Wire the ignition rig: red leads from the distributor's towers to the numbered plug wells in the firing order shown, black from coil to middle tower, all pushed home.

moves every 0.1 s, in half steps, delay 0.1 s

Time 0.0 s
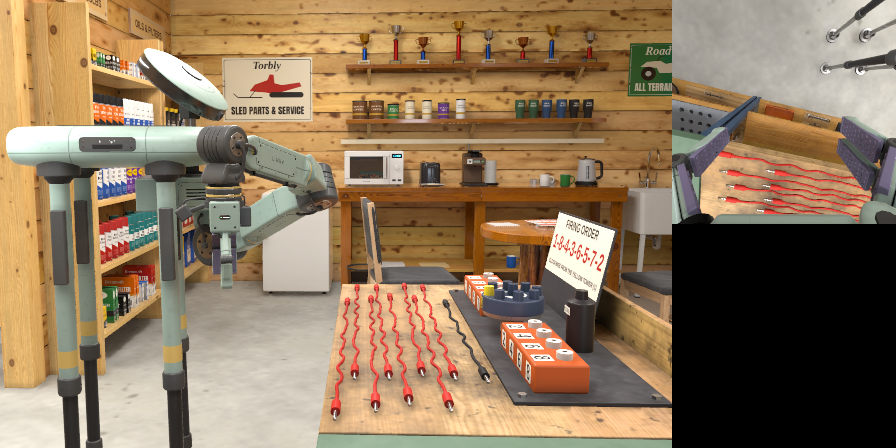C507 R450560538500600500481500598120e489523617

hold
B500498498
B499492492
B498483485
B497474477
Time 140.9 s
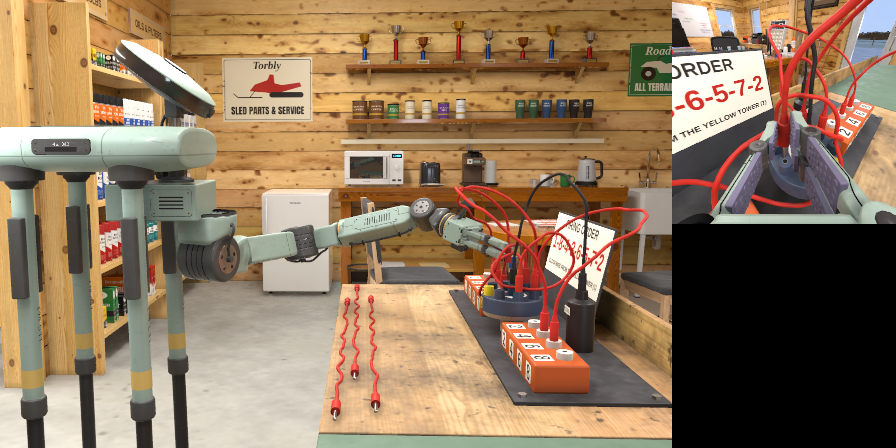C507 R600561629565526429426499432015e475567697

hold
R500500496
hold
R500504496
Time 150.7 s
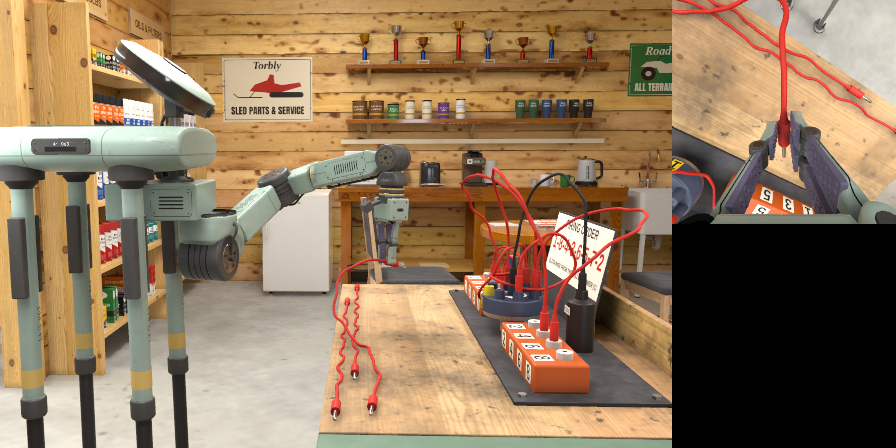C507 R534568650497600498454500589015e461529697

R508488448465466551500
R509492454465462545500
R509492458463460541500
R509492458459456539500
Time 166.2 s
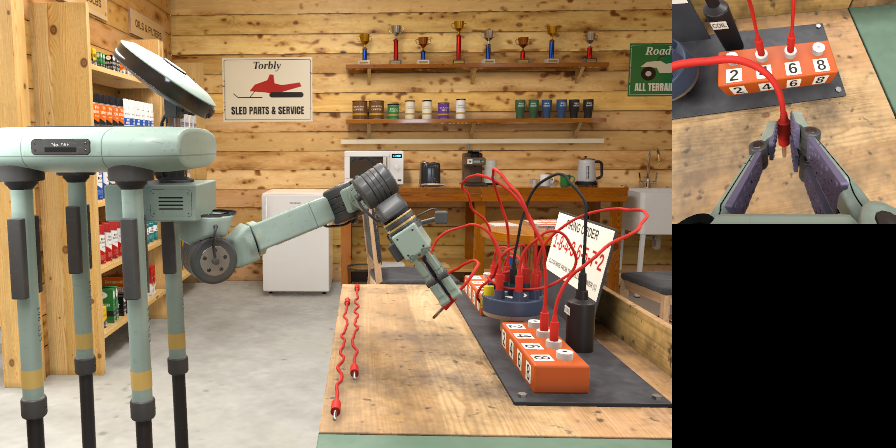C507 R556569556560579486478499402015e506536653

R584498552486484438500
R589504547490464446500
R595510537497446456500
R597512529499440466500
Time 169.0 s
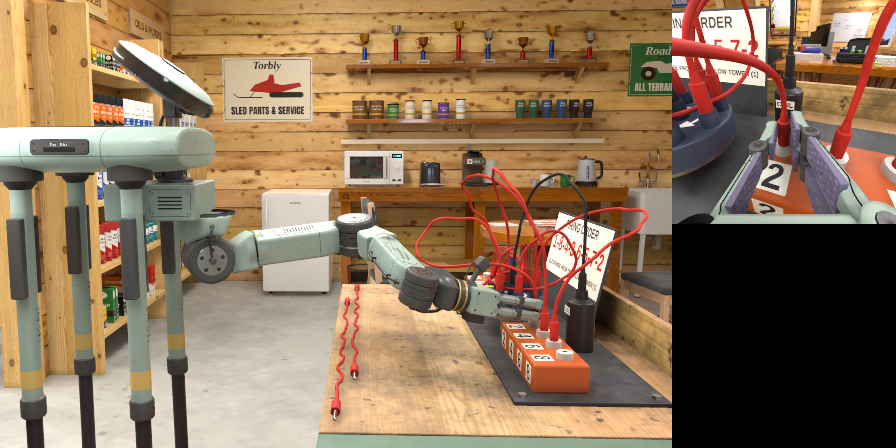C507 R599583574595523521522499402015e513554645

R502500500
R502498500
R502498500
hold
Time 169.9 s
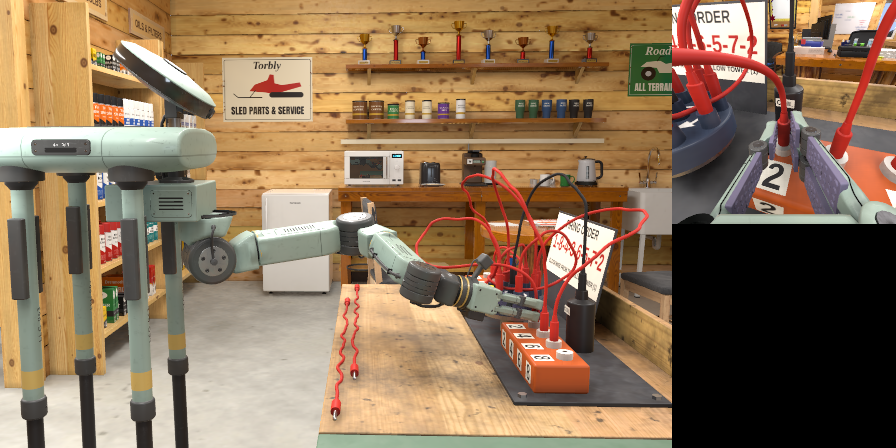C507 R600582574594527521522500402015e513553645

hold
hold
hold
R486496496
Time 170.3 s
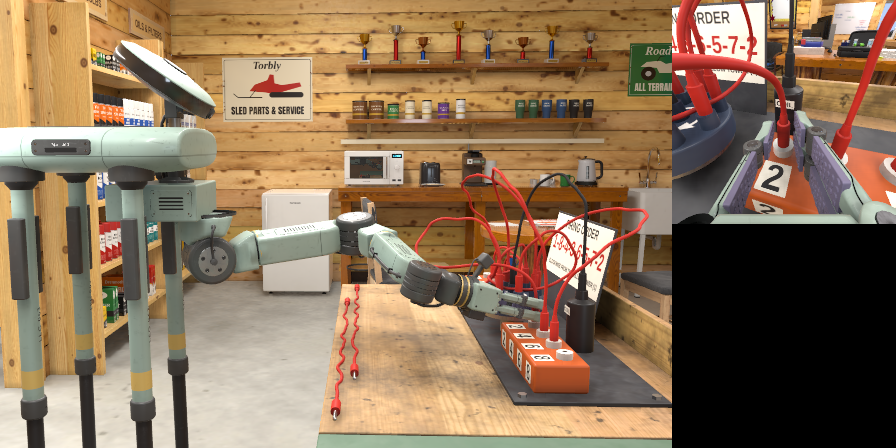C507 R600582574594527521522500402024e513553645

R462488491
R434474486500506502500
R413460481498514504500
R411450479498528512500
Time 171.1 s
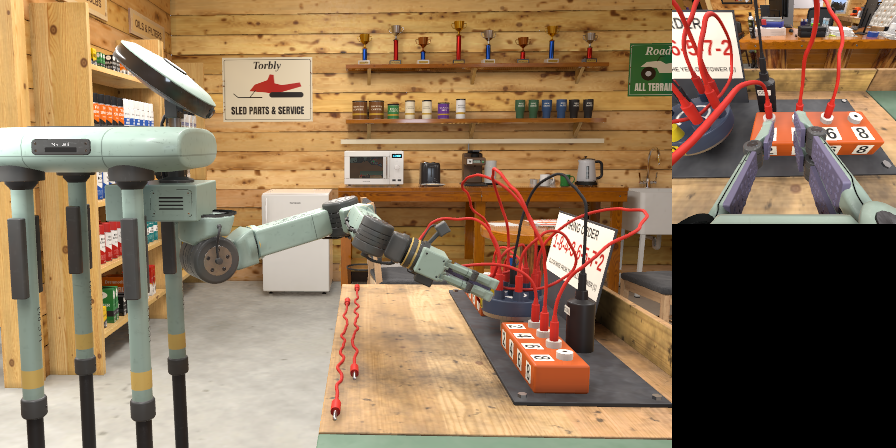C507 R573568568589544491490500401024e505544661

R410474491508510560500
R414486497508486562500
R418494498508470562500e514452436
R426500500504458556500e516460433
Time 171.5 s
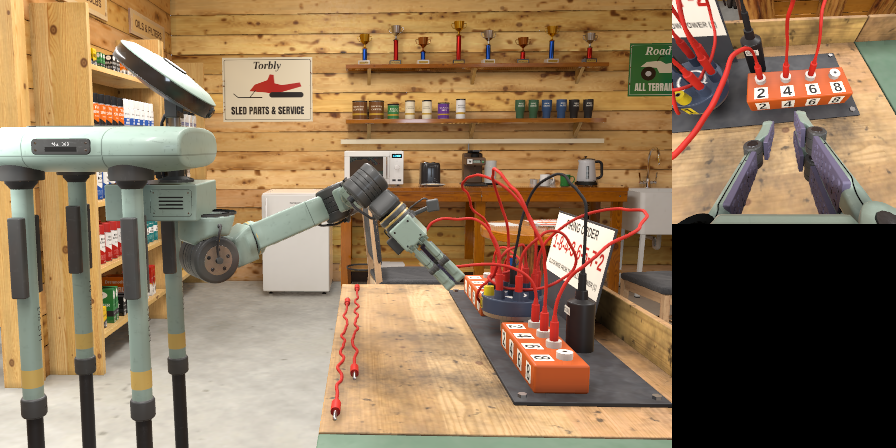C507 R555564566565576491488499401024e502535661

R432502502499452550500e514472440
R430504504495446548500
R428508504493444544500
R422508500491442536500
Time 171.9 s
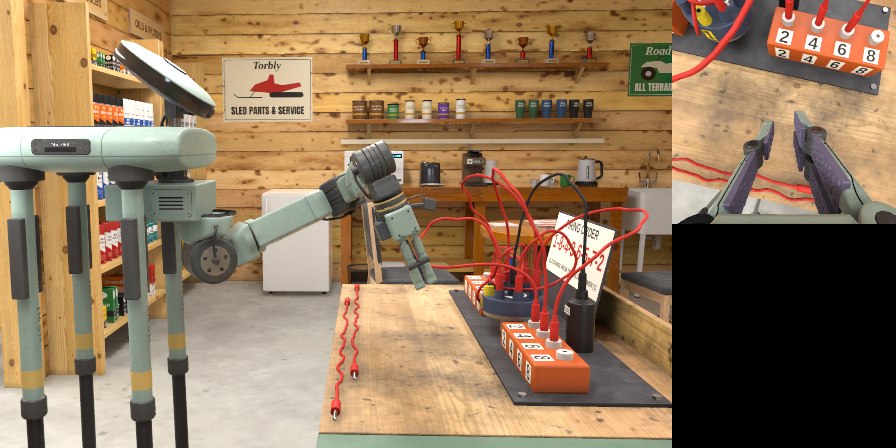C507 R541564567535593507522499402024e505529650

R412510497489438532500e504498490
R410512489485436528500e500498498
R407516475483434525500e500498496
R425518454483436521500e504500488
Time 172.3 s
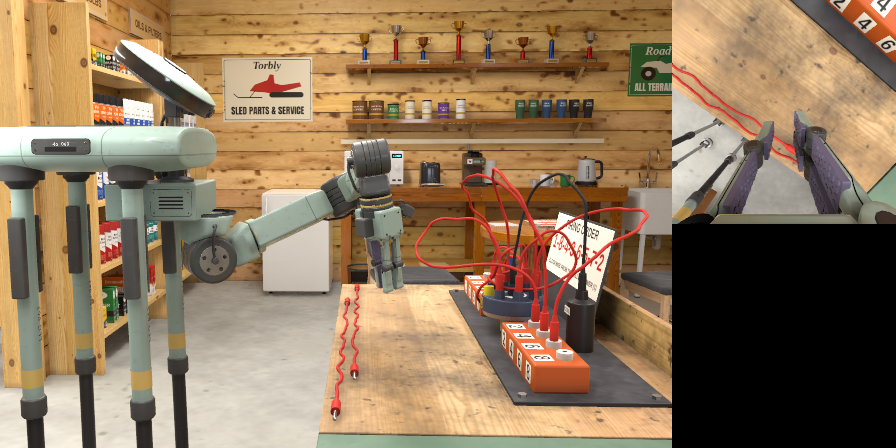C507 R526566566514599508556499417024e506529648

R450520433481436521500e509504476
R470528427477436519500e511512480
R474538435472434515500
R473552451470436511500
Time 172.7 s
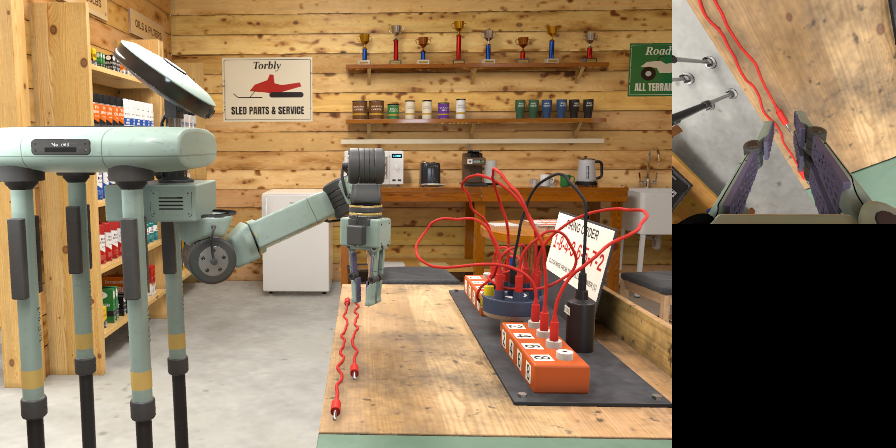C507 R514571553498600495590499455024e507530644

R479564467470438509500
R487568478474450507500e497536544
R494560490484470502500e497526532
R496540496492488500500e499516520
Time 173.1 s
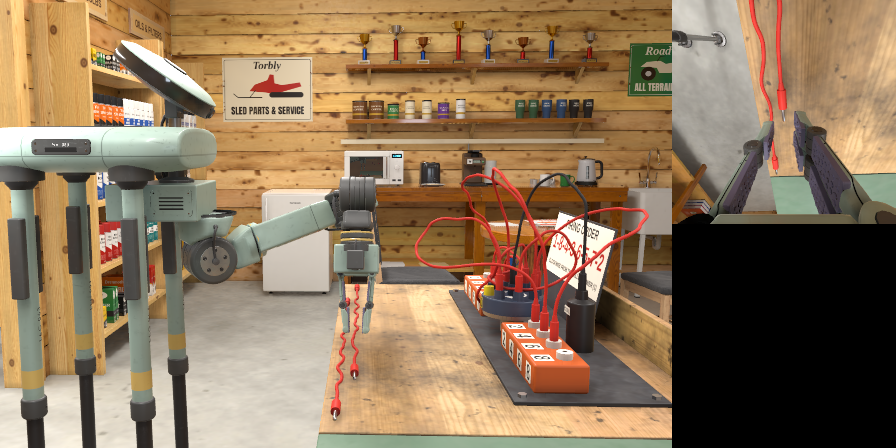C507 R510584547499597476600500493024e508537650

R498520498
hold
hold
hold
R500534514500498502500
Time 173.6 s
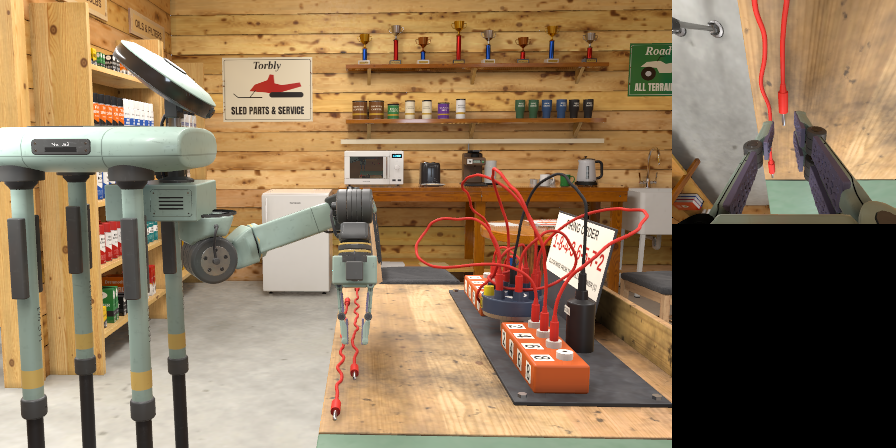C507 R509588546499597474600500495024e508539652

R501564524498496502500
R501566520
R500544508e498514510
R500528502e500504502
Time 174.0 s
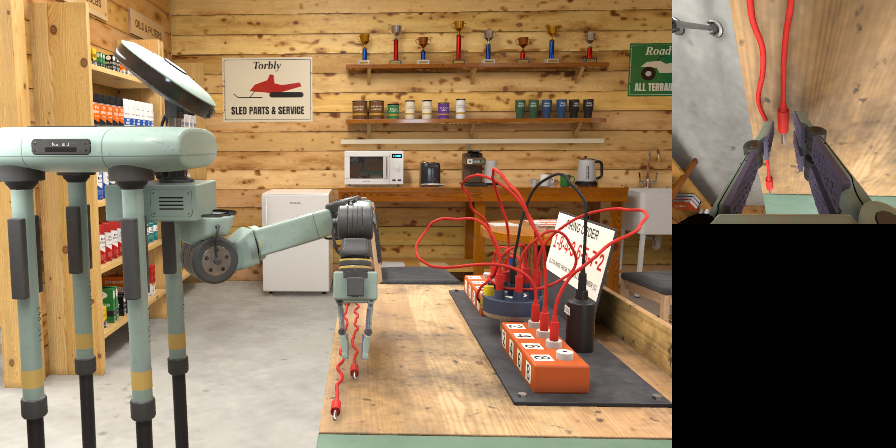C507 R510597550499596473600501497024e508545656

R500518500e502506498
R500510500
hold
hold
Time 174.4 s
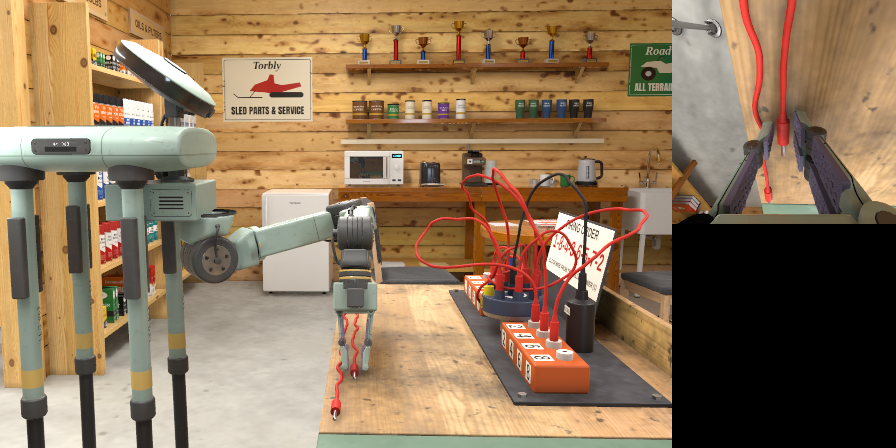C507 R509602550499596474600500497024e508546656

R500500500500500500476
hold
hold
hold
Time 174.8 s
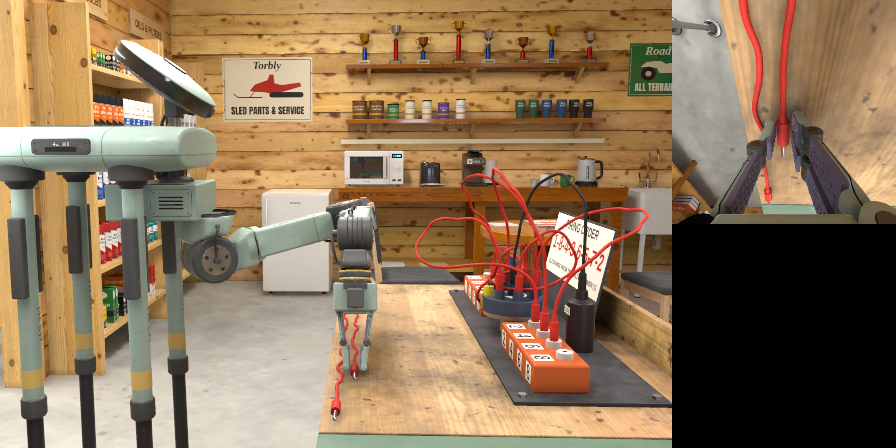C507 R509602550499596473600500497016e508546656

hold
hold
hold
hold
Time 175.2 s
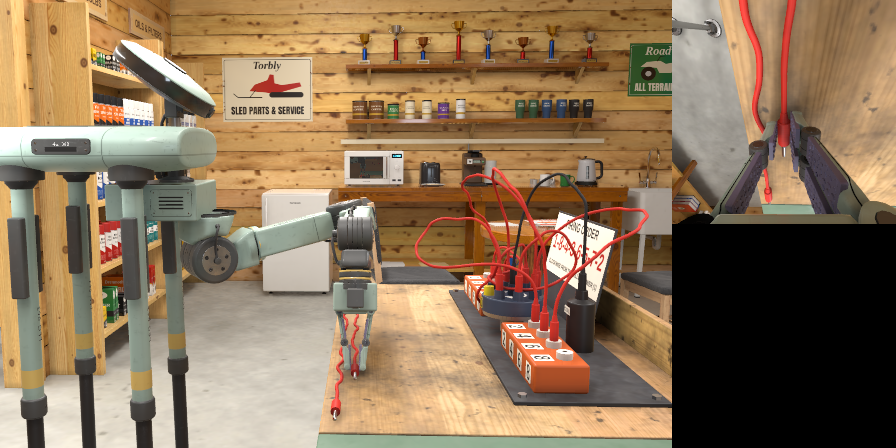C507 R509602550499596473600500497015e508546656

R500496500
R502472500
R506446498502502500500
R514428494510520498500e503464470
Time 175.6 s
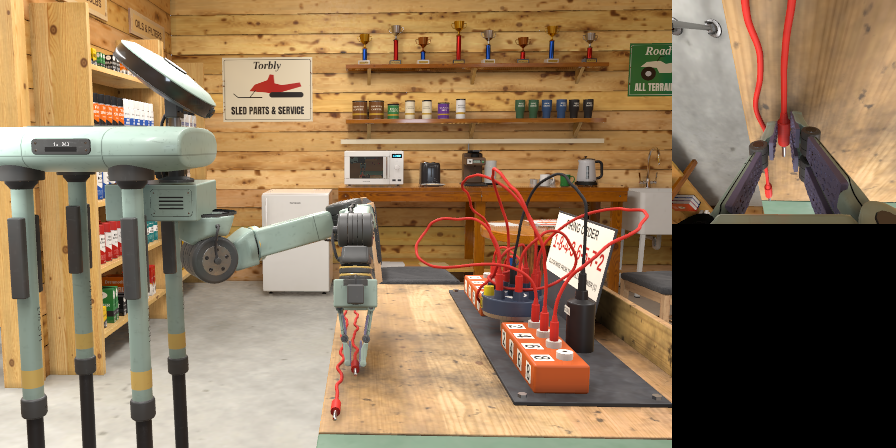C507 R510598550499596473600500497015e508545656

R522426489518542497500e510460446
R530432487522556495500e514464432
R536440485522562493500e514468426
R540452483522564489500e512474424
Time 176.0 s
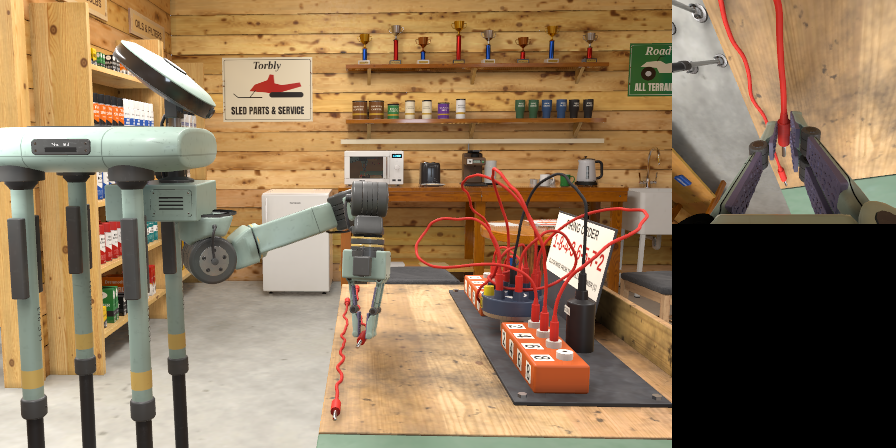C507 R515584548495599486595500468015e509538647

R543460481520564487500e508476428
R549466479516566486500e504480434
R553468476514566486500e502484442
R555474474512564484500e500488448
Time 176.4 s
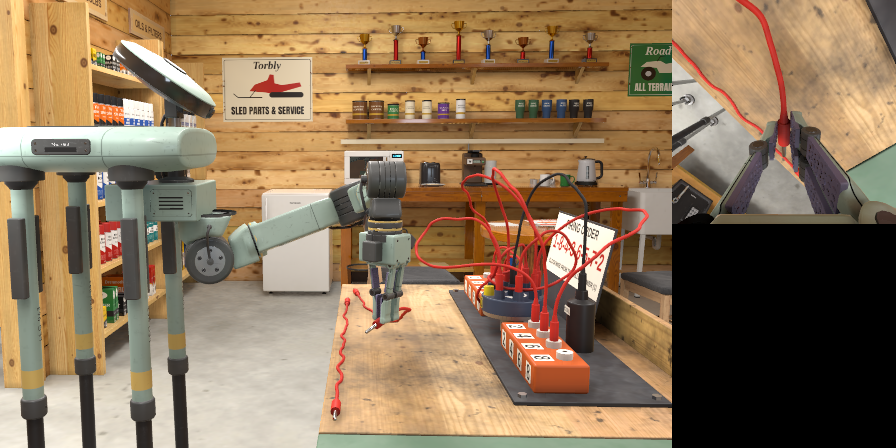C507 R524575544500600500570500429015e511533632

R557476472509566482500e499488454
R559482474509566478500e499492464
R559484474507564474500e499492472
R557488472505562470500e498492488
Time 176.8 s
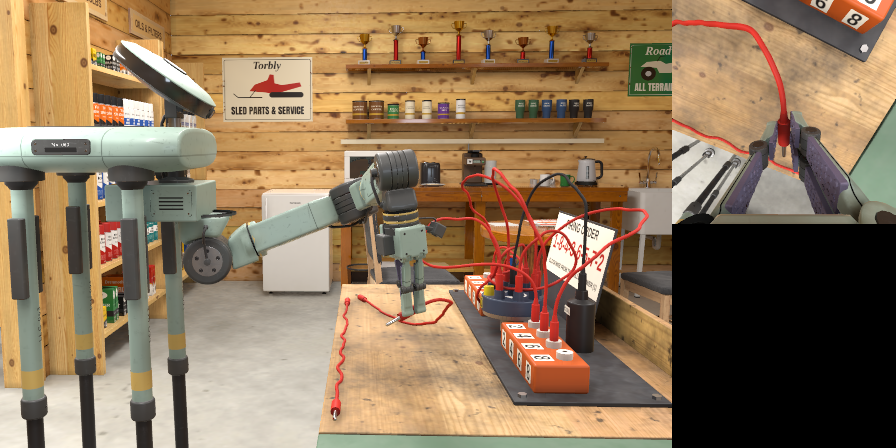C507 R534571539512599504536500407015e511531623

R555490474503560464500e496490504
R553492474501558458500
R553492476497554454500
R551494476491550452500e509532548
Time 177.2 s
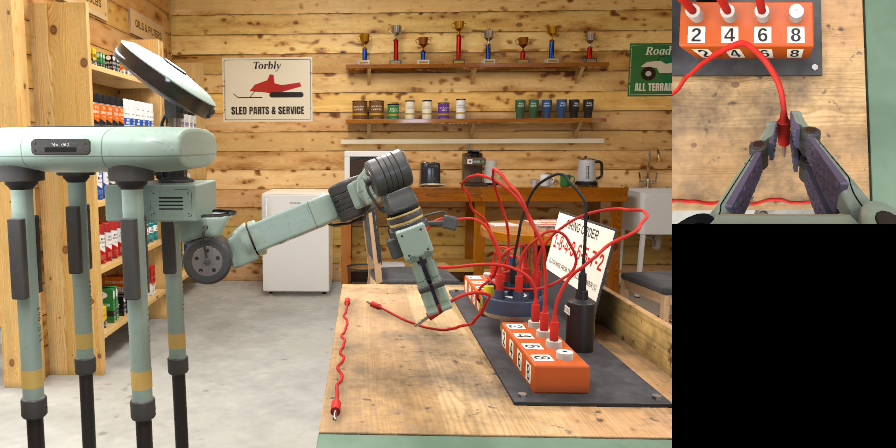C507 R547569533539592496490500400015e511530622

R551494476487546450500e512546558
R553494476480538447500
R557492476476532443500
R563494478474520443500
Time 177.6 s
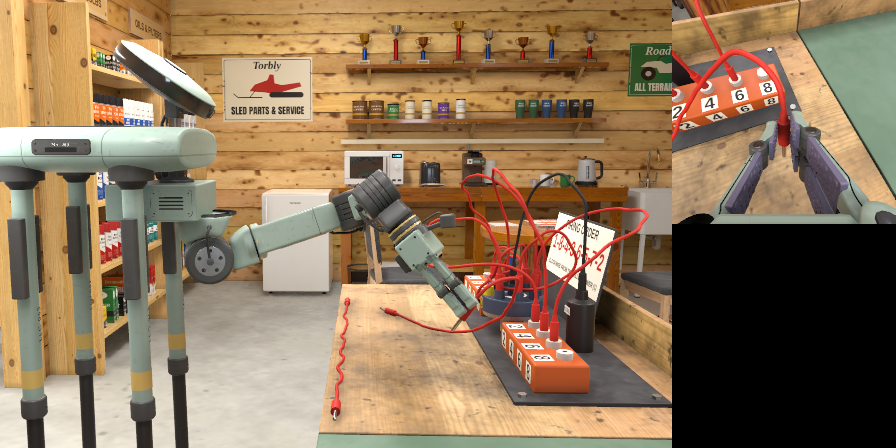C507 R558567528564571473461500408015e512537632

R573496478472504443500
R581500480478480449500
R583502482483458458500
R580506488491442470500
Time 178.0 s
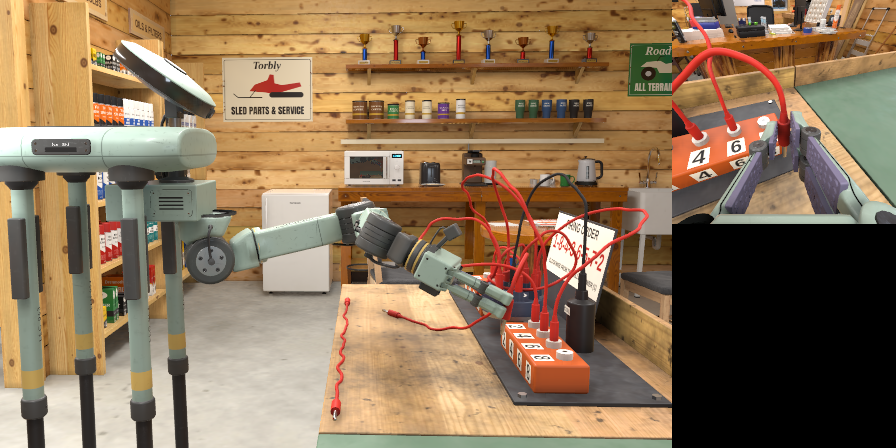C507 R574566524586538467464501407015e514545636

R576510494495434480500
R572514500498432490500
R570518506498436494500
R560520508500458496500
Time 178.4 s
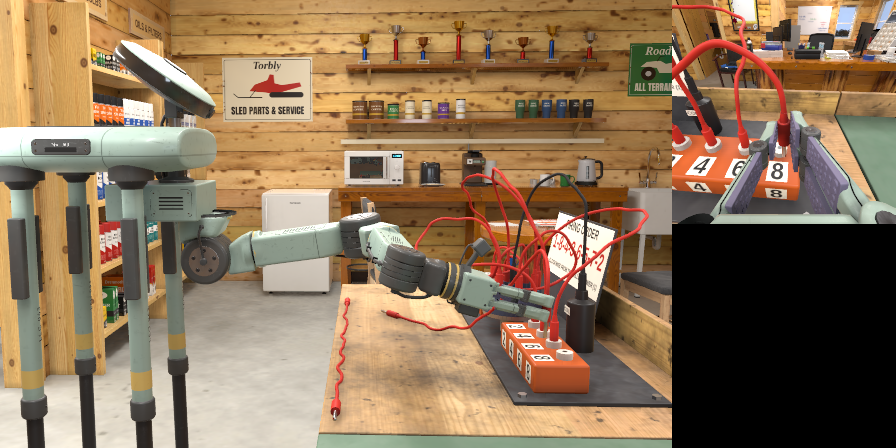C507 R589568523596527508508500400015e515550611

R546518509500482498500
R528510507
hold
hold
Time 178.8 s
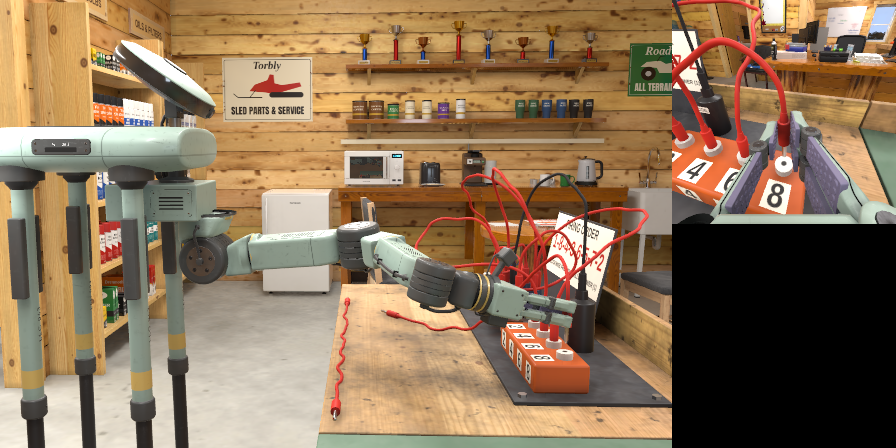C507 R598571524594526521521500402015e514553598

hold
hold
R498510502
R496520502
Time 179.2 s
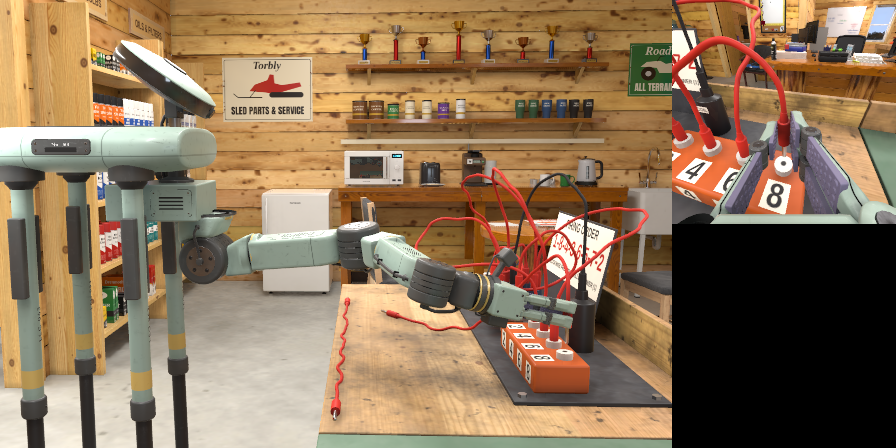C507 R598571524594526520521500402015e514553598

R496526502
R498528500
R500532500
R500540500
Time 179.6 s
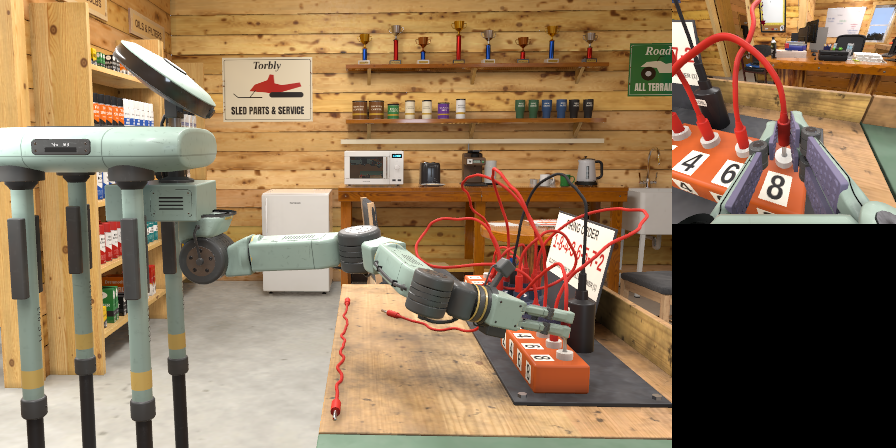C507 R597576524595526520521499402015e514556599

R500540500e500512496
R502548500
R502552500
R502560500
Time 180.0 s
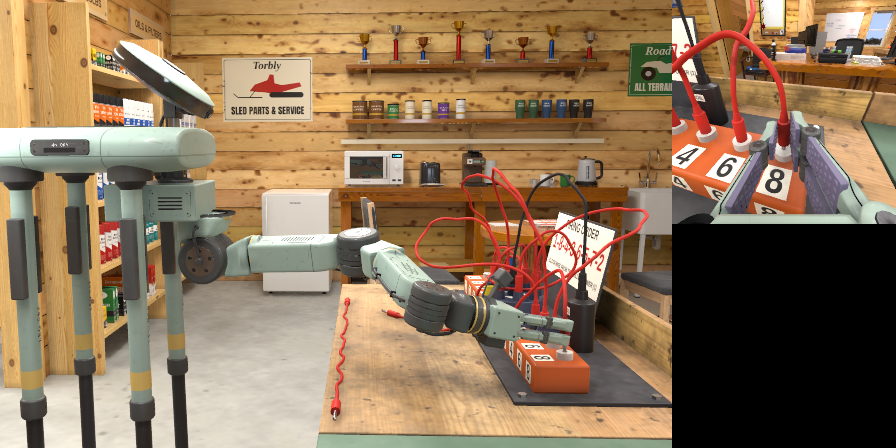C507 R597580524595522520521499402015e514557598

R502560502
R502548502
R502528502
R502518502
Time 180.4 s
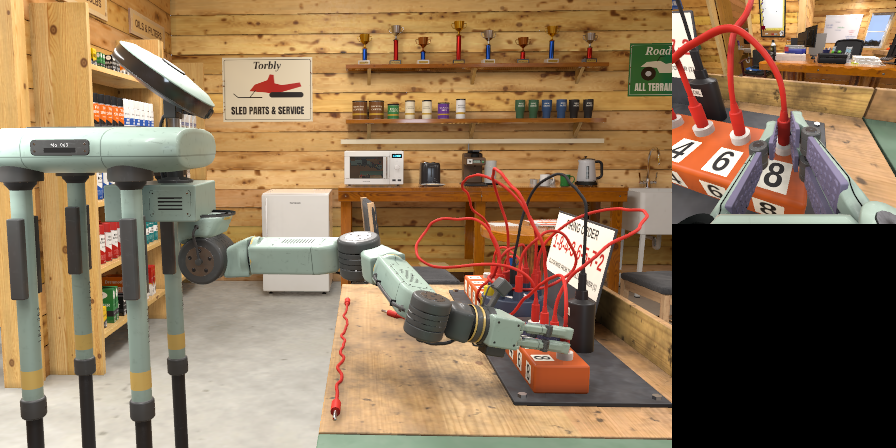C507 R597583524596522520521499402015e514560598

R502506502
R502498502
R502496502
R500496502
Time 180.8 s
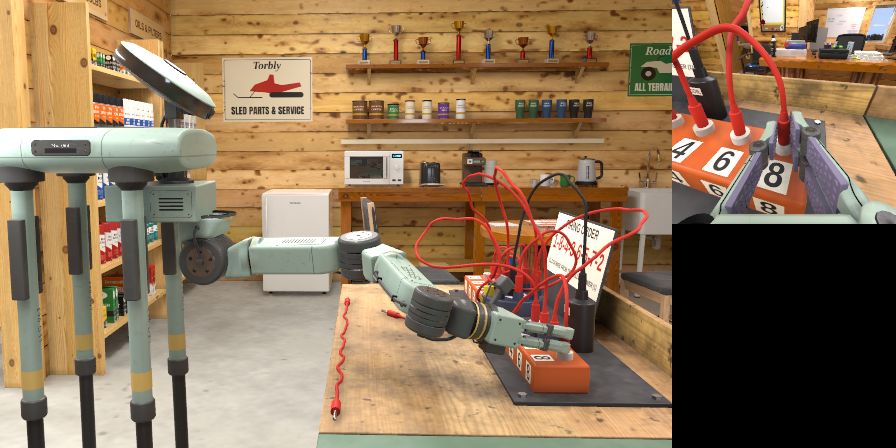C507 R597583524595525520521500402015e514559598

hold
hold
hold
hold
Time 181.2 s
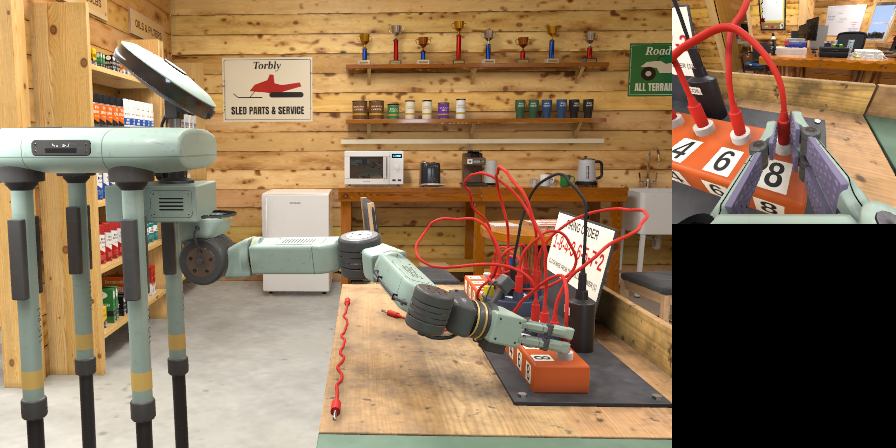C507 R597583524594526520521500402015e514559598

hold
R500498500
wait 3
R500500500500500500510
R500500500500500500509
hold
hold
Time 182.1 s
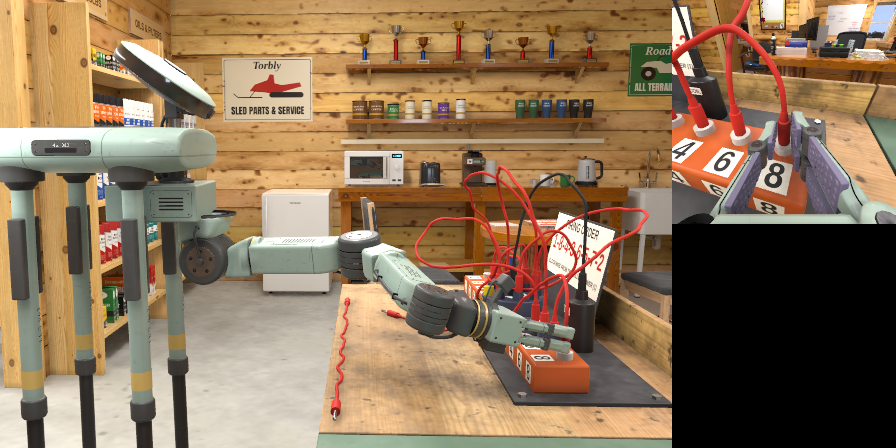C507 R597583524594526520521500402020e514558598

R490498498
R468488495
R442474488500502498500
R413458481502510494500
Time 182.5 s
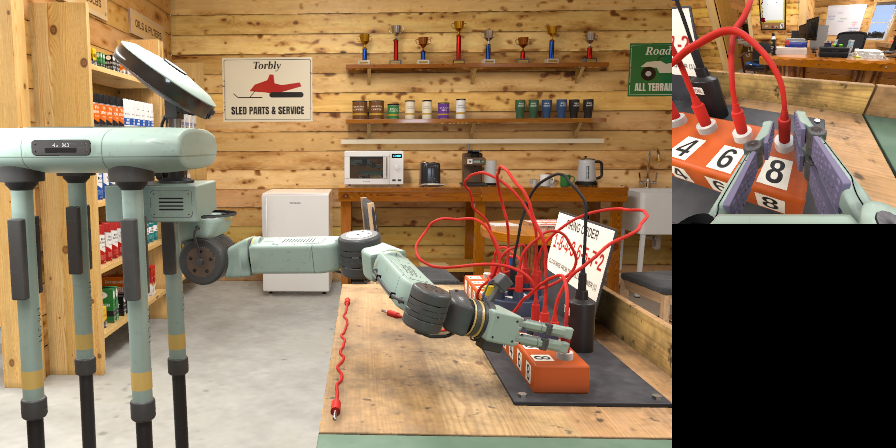C507 R595582524594526520521500402024e514558599

R401444475502524490500
R401432475501542482500e506452570
R405432479499556476500e505450594
R403444483497564474500e501458608
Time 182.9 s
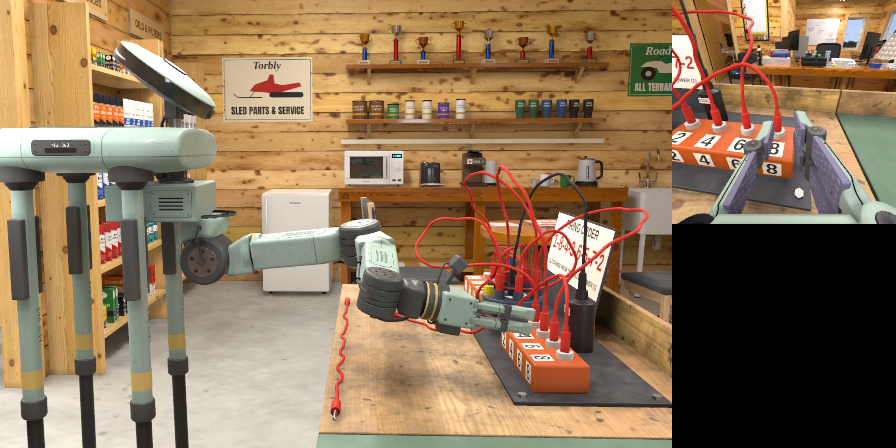C507 R576571519598519504504499400024e515551607

R400460485495566476500
R398476489493568478500
R398488491491568480500
R398498495492570484500
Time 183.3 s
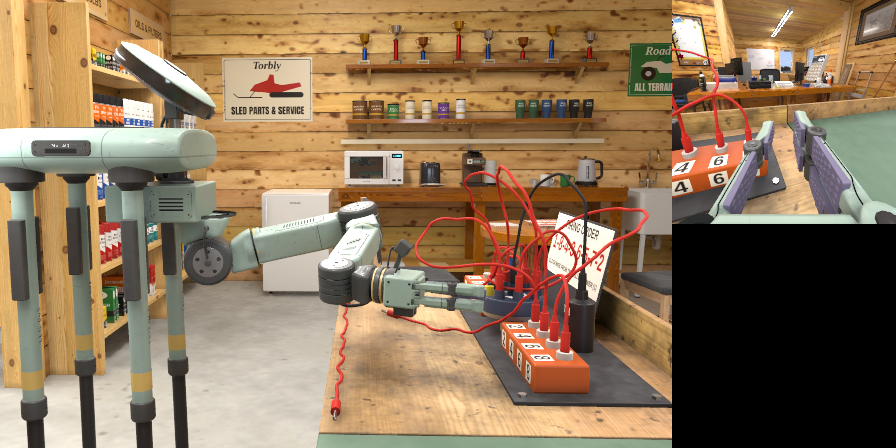C507 R556562516592502460460499408024e515545628

R398504501492570488500
R402506513492572492500
R411508527494572496500
R429508540498566498500
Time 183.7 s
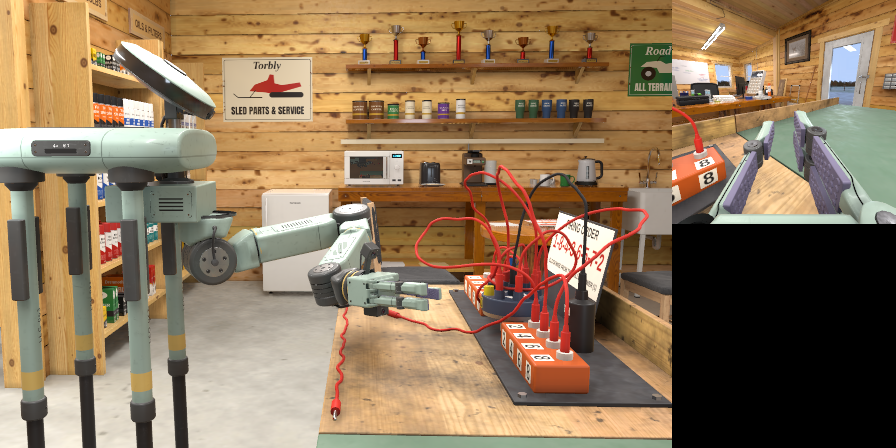C507 R536562517562491422422500437024e510550652

R443508550502560500500
R458508555506556502500
R468506555508550502500
R476506557510550502500
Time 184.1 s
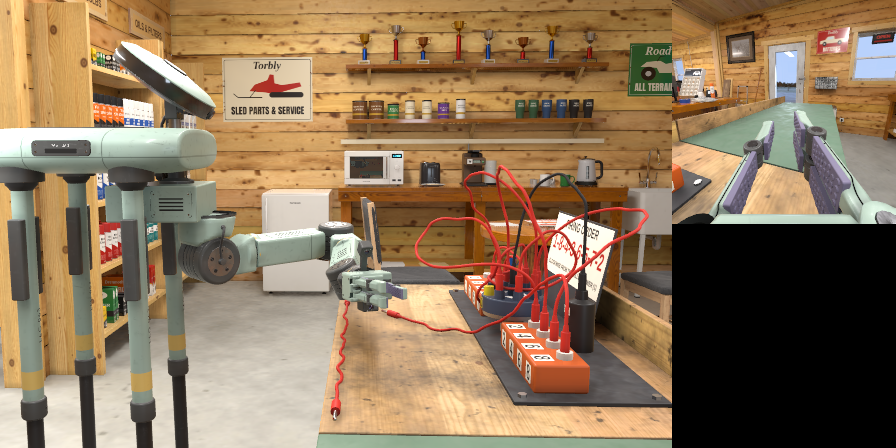C507 R524563524530491405405500470024e499564675

R478506559512550500500
R482506563516552500500
R484506566520556497500
R486506570524558493500
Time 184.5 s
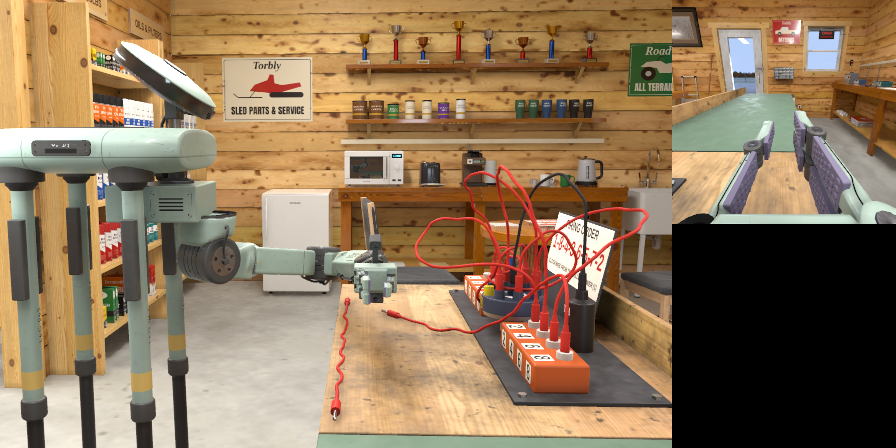C507 R519564537491500400400500509024e491579682

R486506574528560491500
R486506578532562487500
R488504580533562481500e537426467
R492504580533560475500
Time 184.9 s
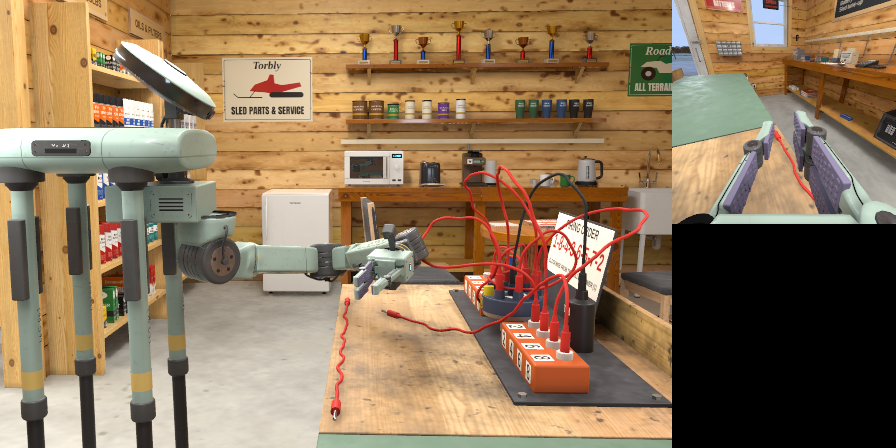C507 R516566550458517411409500542024e495575678

R496504584535558471500
R499506586535554465500
R501506590533552459500e511418474
R503504592531546455500
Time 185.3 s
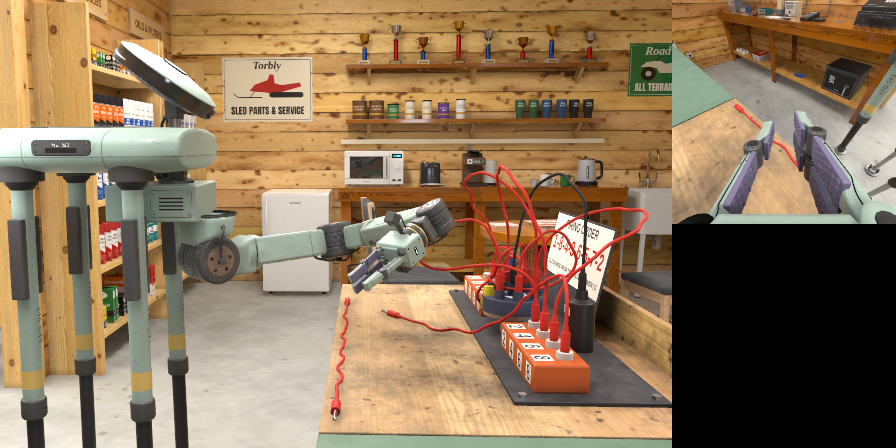C507 R515567569433549444437501577024e501560672

R505504602531538449500e476416513
R507504612530526443500e445402542
R509506618530510441500e420408562
R514506622532490441500
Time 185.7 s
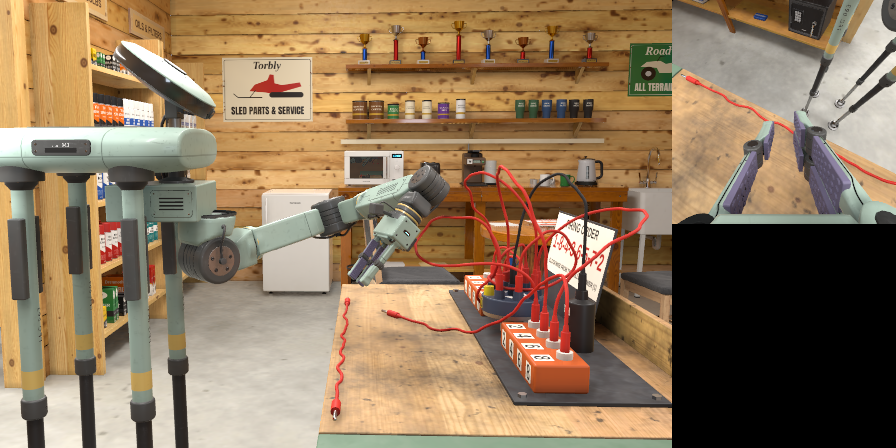C507 R515568586441575471458501591024e496543674

R513506616528470447500
R513504608527456457500
R513504596525446467500e409476553
R512504586523440475500
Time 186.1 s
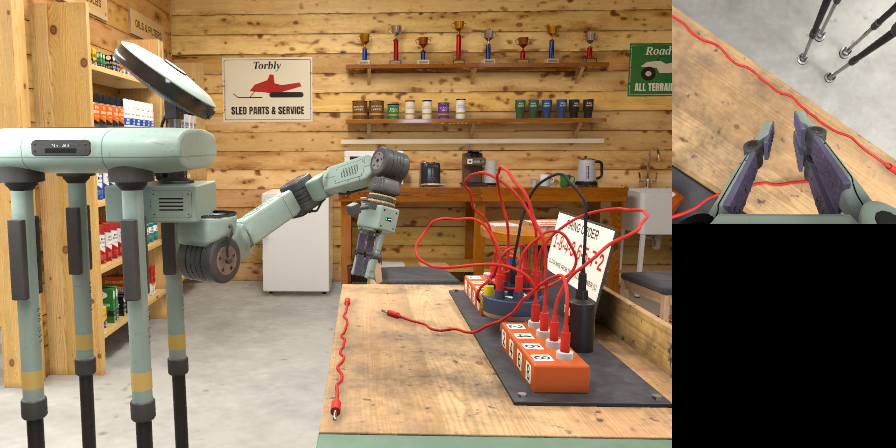C507 R518569613481597487444500583024e475531690

R512506580523438479500
R512504576522436485500e442470514
R514506572520434489500e458474505
R516506570518432493500e472484503
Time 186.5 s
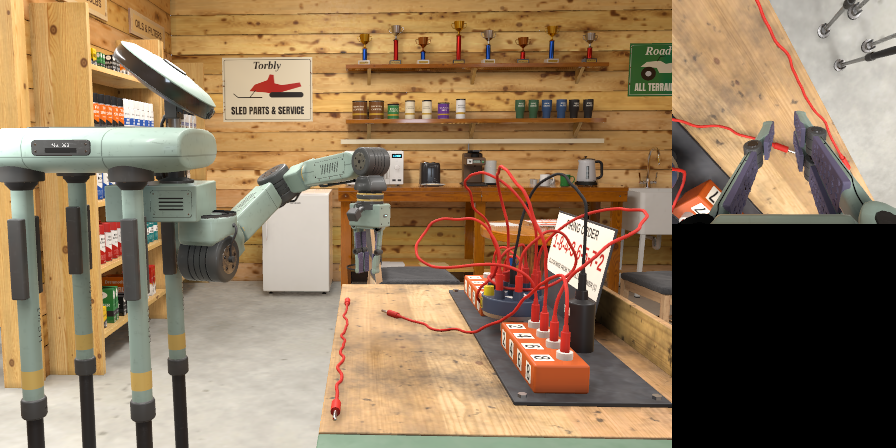C507 R520570628498600497417500556024e460526695

R520508567518432495500e492498502
R526510565518434497500e502494496
R534516555518432499500e516482484
R545526537516432502500e543498479
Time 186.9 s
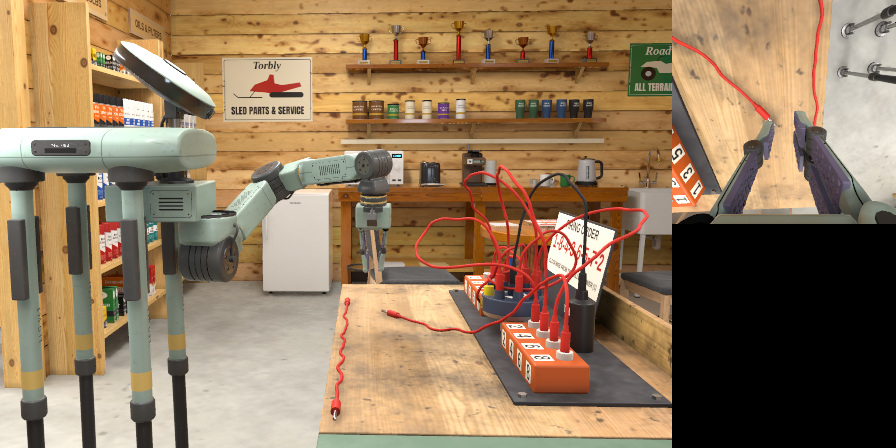C507 R524571642501600510401500511024e457524696

R551538519514434504500e565514476
R546556509514434504500e565514474
R532562503512442504500
R518556501508464502500
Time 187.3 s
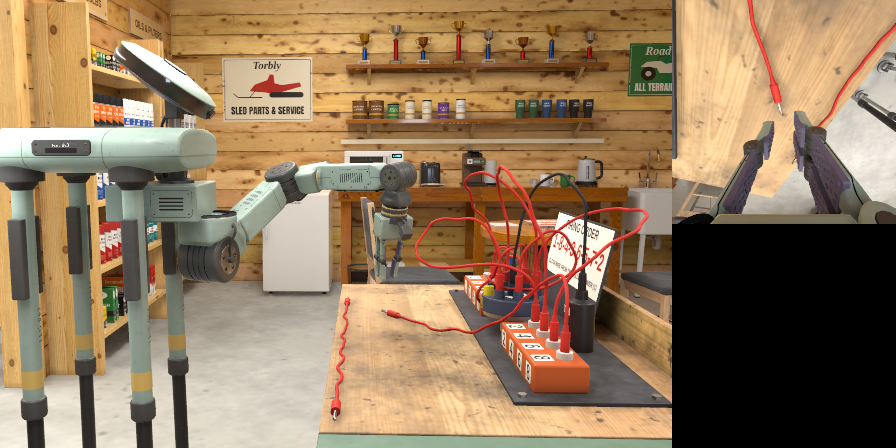C507 R534579649490597520409499458024e468525691

R508542500
R502520500500498500500
hold
R500500500
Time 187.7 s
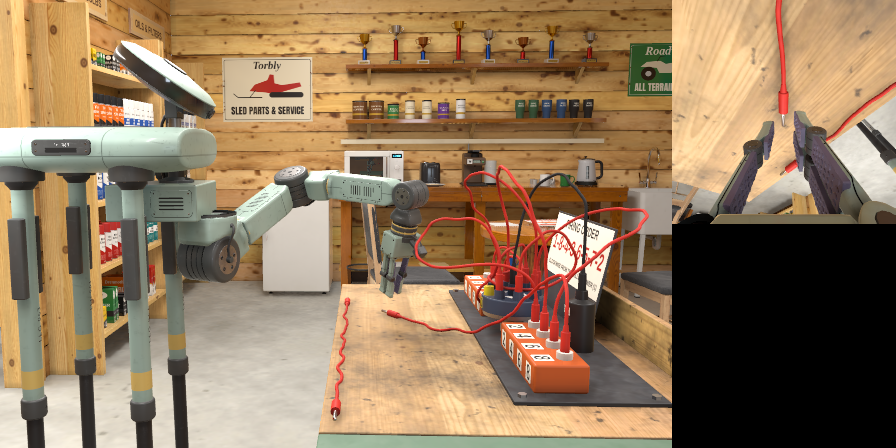C507 R536588649485597521417500444024e472527689

hold
R504512496500500502500
R514542486502500512500
R519564479502500516500
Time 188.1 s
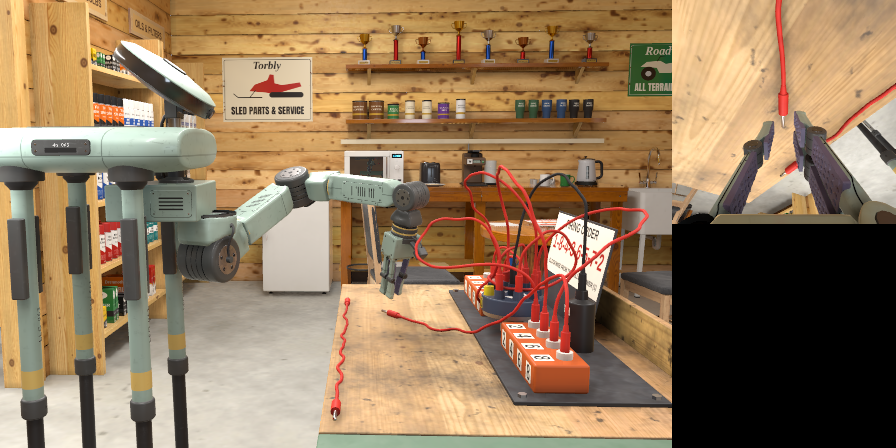C507 R537590649484596521417499444024e473528689

R514560486502502512500
R502540496
R498524500
R498516498
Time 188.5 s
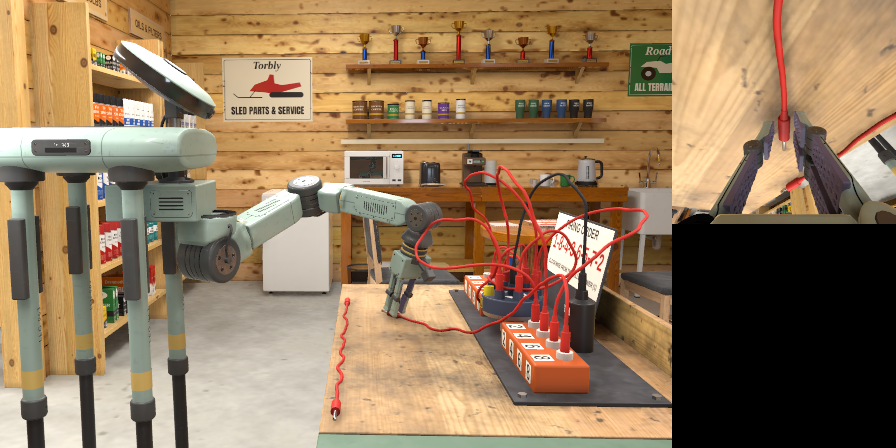C507 R539600647477595523417493445024e481533686

R500508498
R500502500
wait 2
R500500500500500500476
hold
